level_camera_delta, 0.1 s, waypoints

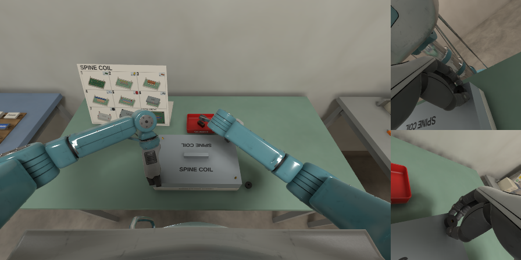R 152 565 382, 1 100 0, 77 -1 64, 20, tips 10 29 124, 24 64 125, 6 64 125. L -146 566 208, 0 100 -1, -28 1 96, 17, tips 23 -31 123, 24 -63 125, 6 -62 125. Base. Head 0 53. Camera 668, 0 80 60, 100 0 0

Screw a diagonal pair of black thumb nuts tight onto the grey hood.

R500500501500450500508t500495500i500505500m500505500 L501501499500501500485t488488496i499506499m501505498 B500500500 E497502
